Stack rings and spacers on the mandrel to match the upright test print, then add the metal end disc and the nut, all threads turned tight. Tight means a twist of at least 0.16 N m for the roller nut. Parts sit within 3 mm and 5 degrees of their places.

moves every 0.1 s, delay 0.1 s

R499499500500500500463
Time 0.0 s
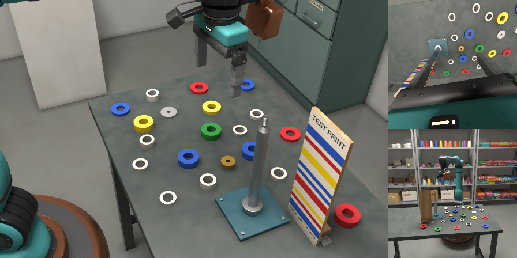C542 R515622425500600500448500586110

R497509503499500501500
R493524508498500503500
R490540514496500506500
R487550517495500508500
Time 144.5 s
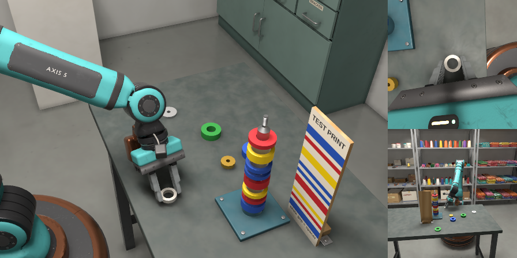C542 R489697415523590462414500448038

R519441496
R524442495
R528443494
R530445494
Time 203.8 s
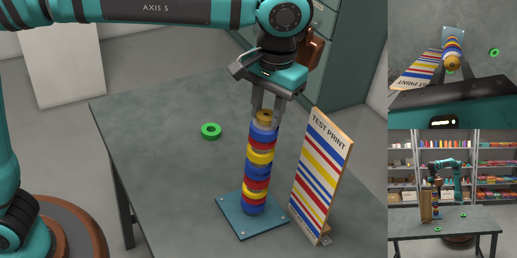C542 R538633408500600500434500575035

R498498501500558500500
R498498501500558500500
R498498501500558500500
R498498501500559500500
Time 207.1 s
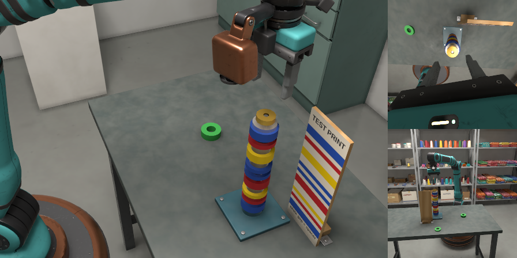C542 R538612407500600500564500423062

hold
hold
hold
hold
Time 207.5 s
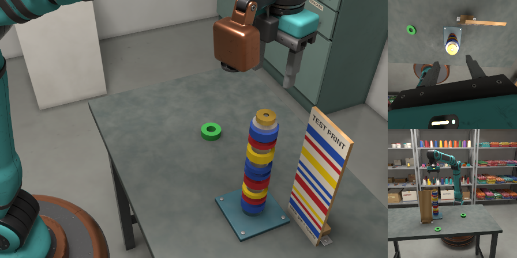C542 R538608407500600500564500423062

hold
hold
hold
hold
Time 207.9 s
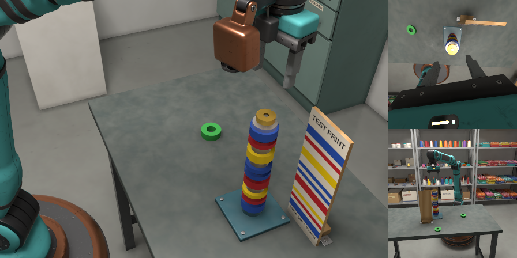C542 R538608407500600500564500423062

hold
hold
hold
hold
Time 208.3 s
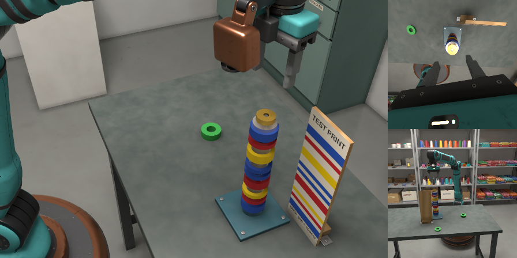C542 R538608407500600500564500423062

done
